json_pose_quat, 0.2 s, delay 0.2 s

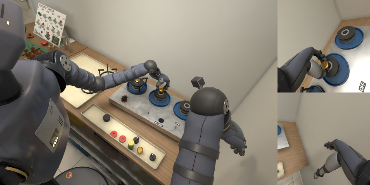R 608 -59 432, 0 0 -100, 100 0 0, 96, tips 15 -12 123, 21 106 124, 4 106 125, -13 107 122, -28 104 102. L 580 462 150, 0 0 -100, -93 -36 0, 27, tips 16 -26 124, 24 -67 125, 6 -68 125, -10 -42 56, -22 -42 51. Base. Camera 323 -285 871, 10 70 -71, 99 -6 9
{"right": {"position": [0.608, -0.059, 0.432], "rotation": [0.000, -0.707, -0.707, 0.001], "gripper": 0.096, "thumb": [0.015, -0.012, 0.123], "index": [0.021, 0.106, 0.124], "middle": [0.004, 0.106, 0.125], "ring": [-0.013, 0.107, 0.122], "little": [-0.028, 0.104, 0.102]}, "left": {"position": [0.580, 0.462, 0.150], "rotation": [0.000, -0.825, 0.565, -0.001], "gripper": 0.027, "thumb": [0.016, -0.026, 0.124], "index": [0.024, -0.067, 0.125], "middle": [0.006, -0.068, 0.125], "ring": [-0.010, -0.042, 0.056], "little": [-0.022, -0.042, 0.051]}, "base": [0.000, 0.000, 0.000]}

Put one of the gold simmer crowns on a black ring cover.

{"left": {"position": [0.582, 0.461, 0.139], "gripper": 0.012, "thumb": [0.017, -0.039, 0.121], "index": [0.023, -0.062, 0.124], "middle": [0.006, -0.062, 0.123], "ring": [-0.010, -0.042, 0.057], "little": [-0.021, -0.041, 0.051]}}
